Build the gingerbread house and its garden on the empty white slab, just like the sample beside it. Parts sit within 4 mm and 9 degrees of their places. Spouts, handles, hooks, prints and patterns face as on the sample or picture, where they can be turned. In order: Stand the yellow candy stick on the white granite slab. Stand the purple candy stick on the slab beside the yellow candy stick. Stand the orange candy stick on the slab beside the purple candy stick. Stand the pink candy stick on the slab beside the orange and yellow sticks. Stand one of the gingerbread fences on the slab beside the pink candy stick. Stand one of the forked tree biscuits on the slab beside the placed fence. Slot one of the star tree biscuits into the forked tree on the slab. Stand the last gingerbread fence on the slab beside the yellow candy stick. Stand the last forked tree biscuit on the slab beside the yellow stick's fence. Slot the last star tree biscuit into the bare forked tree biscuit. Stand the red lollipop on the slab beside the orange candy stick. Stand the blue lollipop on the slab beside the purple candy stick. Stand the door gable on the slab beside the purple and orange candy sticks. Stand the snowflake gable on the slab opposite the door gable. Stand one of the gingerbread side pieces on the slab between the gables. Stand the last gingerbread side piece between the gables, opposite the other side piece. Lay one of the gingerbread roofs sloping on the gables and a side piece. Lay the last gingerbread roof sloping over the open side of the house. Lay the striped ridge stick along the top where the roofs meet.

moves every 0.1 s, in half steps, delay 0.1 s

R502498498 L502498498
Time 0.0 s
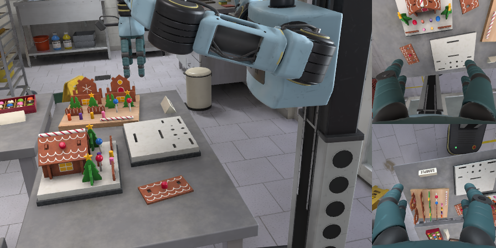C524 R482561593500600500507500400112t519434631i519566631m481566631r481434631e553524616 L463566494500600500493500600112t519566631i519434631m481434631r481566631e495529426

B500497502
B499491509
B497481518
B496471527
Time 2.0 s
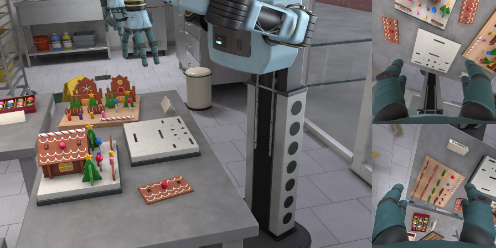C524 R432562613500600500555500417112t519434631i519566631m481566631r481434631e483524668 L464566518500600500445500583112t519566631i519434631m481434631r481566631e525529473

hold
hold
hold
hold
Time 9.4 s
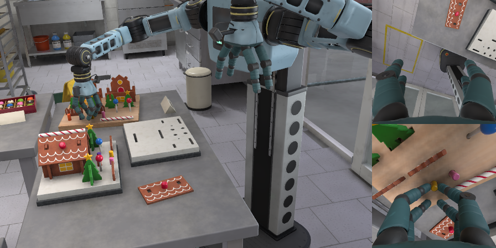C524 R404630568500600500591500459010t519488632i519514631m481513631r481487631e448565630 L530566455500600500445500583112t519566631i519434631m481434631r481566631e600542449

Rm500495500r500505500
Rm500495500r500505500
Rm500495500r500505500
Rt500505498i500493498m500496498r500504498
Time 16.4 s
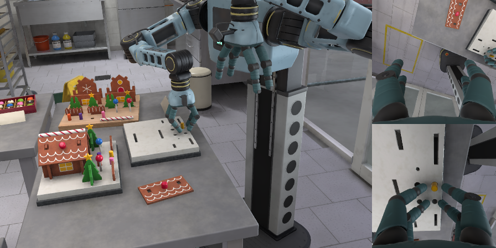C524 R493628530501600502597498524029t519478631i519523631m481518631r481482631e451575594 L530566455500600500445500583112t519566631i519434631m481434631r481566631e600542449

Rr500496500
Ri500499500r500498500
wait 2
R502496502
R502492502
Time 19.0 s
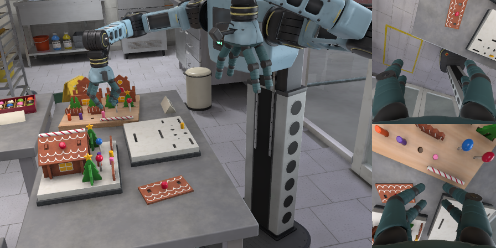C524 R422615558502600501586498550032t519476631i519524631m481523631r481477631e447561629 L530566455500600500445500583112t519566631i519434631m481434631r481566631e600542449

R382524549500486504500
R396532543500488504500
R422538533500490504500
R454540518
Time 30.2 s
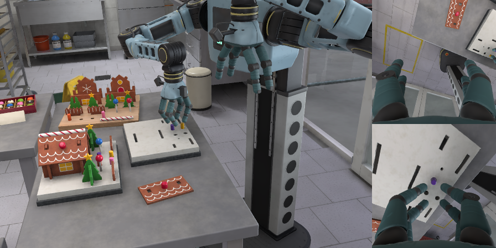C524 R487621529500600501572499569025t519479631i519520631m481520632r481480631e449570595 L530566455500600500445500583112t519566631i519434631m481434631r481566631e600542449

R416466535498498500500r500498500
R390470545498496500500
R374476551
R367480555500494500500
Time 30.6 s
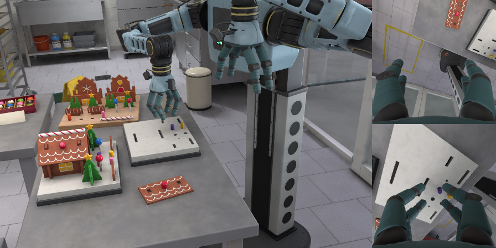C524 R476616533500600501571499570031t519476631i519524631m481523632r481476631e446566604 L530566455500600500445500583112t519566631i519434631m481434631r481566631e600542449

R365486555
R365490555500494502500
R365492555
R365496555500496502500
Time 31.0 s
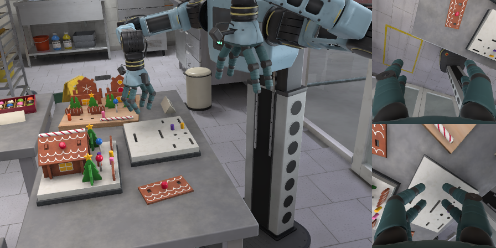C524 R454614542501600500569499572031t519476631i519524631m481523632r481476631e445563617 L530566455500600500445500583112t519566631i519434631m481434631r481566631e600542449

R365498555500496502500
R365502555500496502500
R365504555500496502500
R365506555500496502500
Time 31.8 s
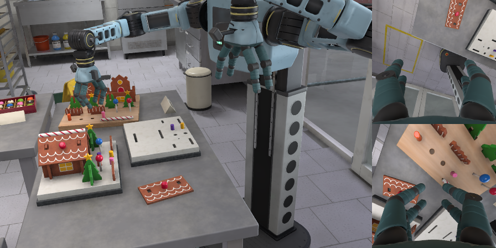C524 R409615559501600500565499576031t519476631i519524631m481523632r481476631e446560626 L530566455500600500445500583112t519566631i519434631m481434631r481566631e600542449

R394534541
R428538529
R458538516500498504500
R484532506
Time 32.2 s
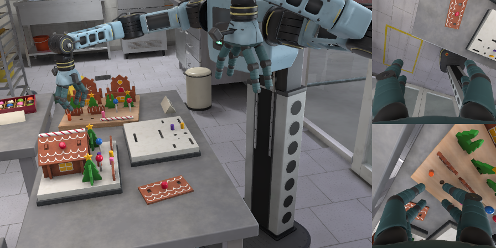C524 R391620566502600500564499577031t519476631i519524631m481523632r481476631e445561620 L530566455500600500445500583112t519566631i519434631m481434631r481566631e600542449

R496522502
hold
hold
hold
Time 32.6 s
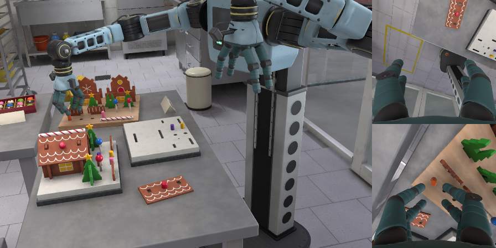C524 R389624567500600500563500578031t519476631i519524631m481523632r481476631e445562619 L530566455500600500445500583112t519566631i519434631m481434631r481566631e600542449

hold
hold
hold
R504498500
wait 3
R502508502t500505500i500494500m500494500r500506500
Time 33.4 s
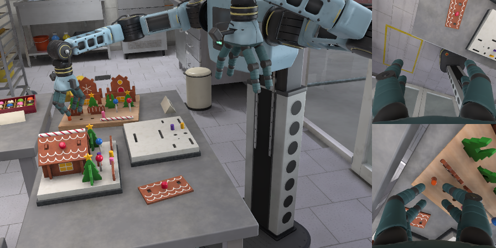C524 R389624567500600500563500578031t519476631i519524631m481523632r481476631e445562619 L530566455500600500445500583112t519566631i519434631m481434631r481566631e600542449

R502518502
R502528500t500505500m500494500
R502532500t500505500i500494500m500494500r500506500
R502526500t500505500i500495500m500494500r500506500
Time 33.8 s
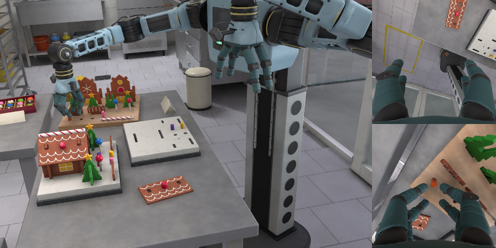C524 R389627566500600500563500578020t519482631i519518631m481517632r481482631e445563619 L530566455500600500445500583112t519566631i519434631m481434631r481566631e600542449

R502518502t500505500i500494500m500494500r500506500
Rt500505500i500494500m500494500r500506500
Rt500505500i500494500m500494500r500506500
Rt499500500i500499500m500494500r500506500
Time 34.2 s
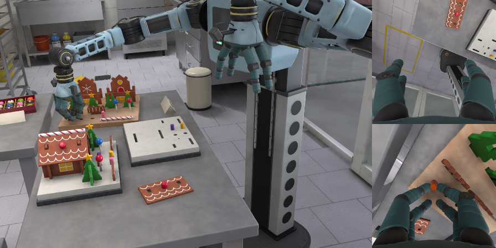C524 R389630566500600500563500578009t519487631i519513632m481511632r481489631e445564618 L530566455500600500445500583112t519566631i519434631m481434631r481566631e600542449

Ri500500499m500494499r500506499
Rt500504499i500495498m500497499r500502499
Rt500508497i500490496m500493496r500506496
Rt500510496i500485494m500489494r500511494
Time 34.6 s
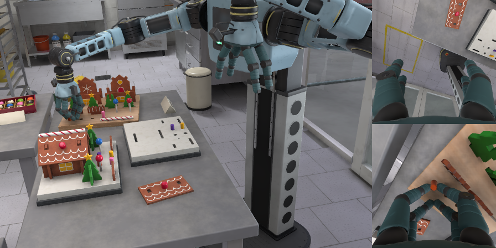C524 R389630566500600500563500578008t518488631i519512631m481506631r481492631e445564618 L530566455500600500445500583112t519566631i519434631m481434631r481566631e600542449

Rt500510496i500484494m500488494r500512494
hold
hold
R502494502
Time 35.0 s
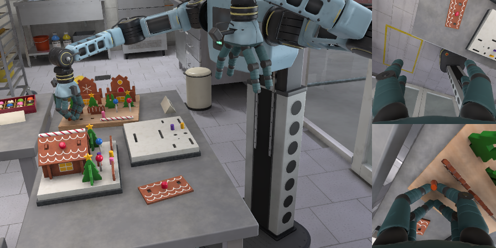C524 R389630566500600500563500578006t518489631i519511631m481505630r481494630e445564618 L530566455500600500445500583112t519566631i519434631m481434631r481566631e600542449

R502486502
R502474502
R504464500
R520454494500496500500
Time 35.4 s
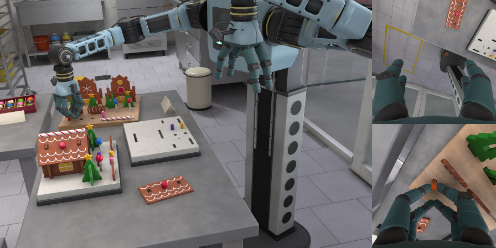C524 R389628567500600500563500578006t518489631i519511632m481505630r481494630e445564618 L530566455500600500445500583112t519566631i519434631m481434631r481566631e600542449

R542446484500492498500
R574448469500484498500
R602452459500480500500
R624460449500476500500e502484528
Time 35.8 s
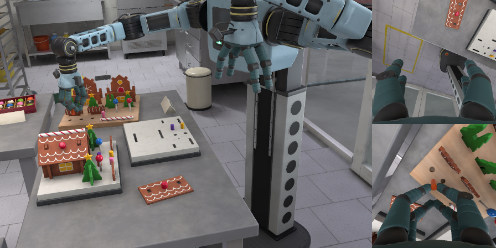C524 R396620563500600500559500581006t518489631i519511632m481505630r481494630e445561622 L530566455500600500445500583112t519566631i519434631m481434631r481566631e600542449

R633468445500476500500e502490518
R639476443500474498500e500494504
R641482443500474498500
R641486443500474496500
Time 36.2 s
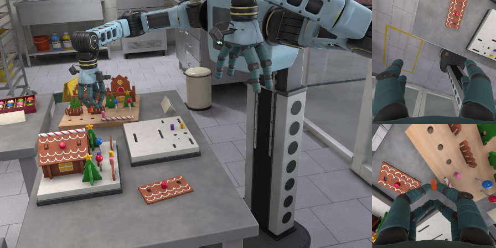C524 R417615554499600500547500588006t518489631i519511632m481505630r481494630e446559626 L530566455500600500445500583112t519566631i519434631m481434631r481566631e600542449

R641488443500474498500
R641492443500476498500i499485493
R641494443500476498500i499485493
R639498441500476498500i499485493
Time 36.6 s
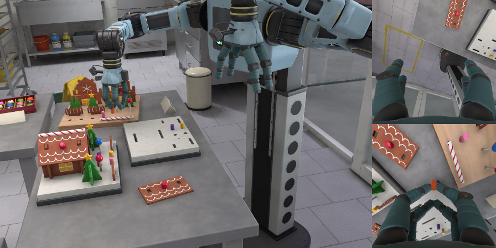C524 R439613545499600500535500594006t518489631i519511632m481505630r481494630e445560622 L530566455500600500445500583112t519566631i519434631m481434631r481566631e600542449

R639500441500474498500i499485493
R639502441500474498500i498485493
R641506443500474498500i498485494
R641510445500474498500i498485494
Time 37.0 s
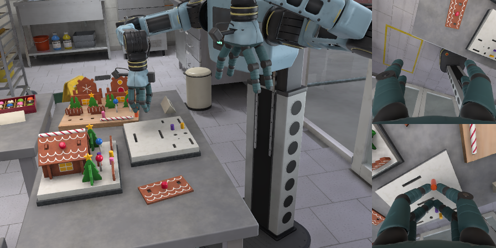C524 R462613535499600500521500598006t518489631i519511631m481505630r481494630e445562611 L530566455500600500445500583112t519566631i519434631m481434631r481566631e600542449

R637516445498476498500i498485493
R628522449498476498500i498485493
R612530455498480498500i498485493
R580536469498484498500i498485493
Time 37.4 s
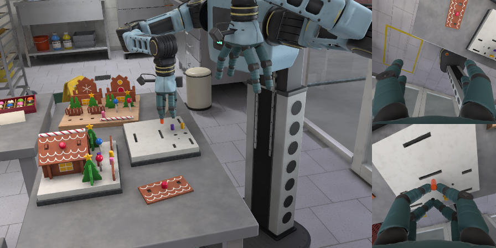C524 R483616526500600500507500600006t518489631i519511632m481505630r481494630e448566595 L530566455500600500445500583112t519566631i519434631m481434631r481566631e600542449

R546538484498490500500i498485493
R520530496i498485493
R506520500i498485493
Ri498485493
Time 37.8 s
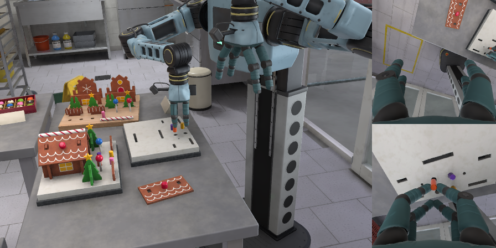C524 R491622522500600500502500600006t518489631i519511631m481505630r481494630e451569588 L530566455500600500445500583112t519566631i519434631m481434631r481566631e600542449

Ri498485493
Ri498485493
Ri498485493
Ri498485493
Ri498485493
Ri497485493
Ri497485493
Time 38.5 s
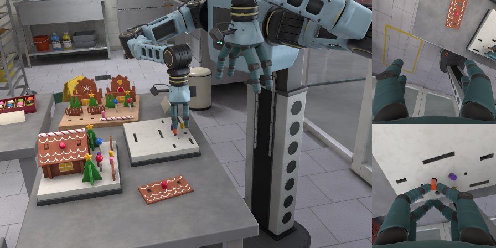C524 R491623522500600500502500600006t518489631i519511631m481505630r481494630e451569588 L530566455500600500445500583112t519566631i519434631m481434631r481566631e600542449

R500500504i497485493
Ri497485493
Ri497485493
Ri497485493
Ri497485493
Ri497485493
Ri497485493
R500500502502500500500i497485493
R502502502504500500500i497485493
R502504502506500500500i497485493
R502508504t501509496i497485493
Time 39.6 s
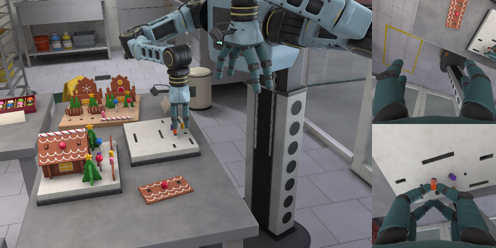C524 R491623522500600501502499600006t518489631i519511631m481505630r481494630e451569587 L530566455500600500445500583112t519566631i519434631m481434631r481566631e600542449

R502510504i497485493
R502512504i497485493
R502512502t500509497i497485493
R502512502i497485493
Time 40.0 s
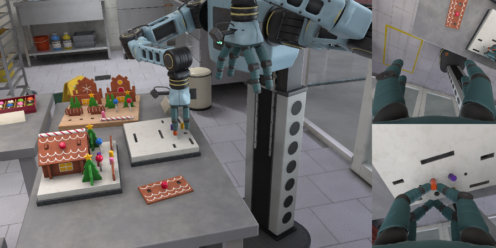C524 R491625523500600503502497600006t519489631i519511631m481505630r481494630e452570587 L530566455500600500445500583112t519566631i519434631m481434631r481566631e600542449

R500512502i497485493
R500512502i497485493
R500512502i497485493
R500512502i497485493
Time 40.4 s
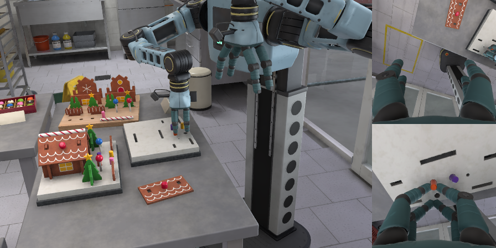C524 R491627523500600503502497600006t519489631i519511631m481505630r481494630e452571587 L530566455500600500445500583112t519566631i519434631m481434631r481566631e600542449

R500510502i497485493
Ri497485493
Ri497485493
Ri497485493
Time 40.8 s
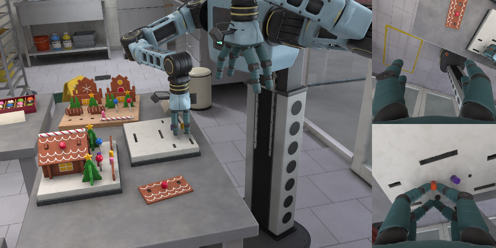C524 R491628522500600503502497600006t519489631i519511631m481505630r481494630e452571587 L530566455500600500445500583112t519566631i519434631m481434631r481566631e600542449

Ri497485493
Ri497485493
Rt500507497i497489495m500492496r500508496
Rt500502499i499496499m500497499r500503499
Rt500499500i500501500m500501500r500499500
Rt500497500i500503500m500503500r500497500
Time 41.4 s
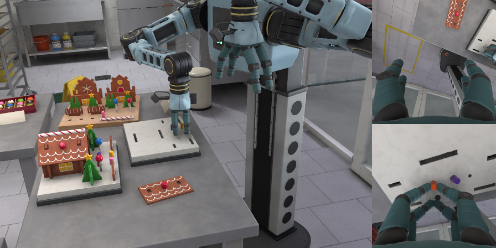C524 R491628523500600503502497600007t519488631i519511632m481506631r481493630e452571587 L530566455500600500445500583112t519566631i519434631m481434631r481566631e600542449

Rt500495500i500505500m500505500r500495500
Rt500486499i500514499m500516500r500486500
Rt500490499i500511499m500515500r500486500
Rt500494500i500507499m500512500r500489500
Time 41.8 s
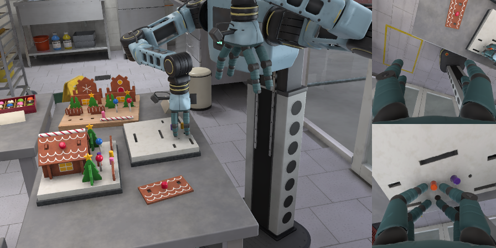C524 R491628522500600503502497600026t519478631i519520631m481515631r481484631e452572587 L530566455500600500445500583112t519566631i519434631m481434631r481566631e600542449

Ri500502500
Rt500501500
Rt500501500
hold
R502498504
R502494502
R502488502
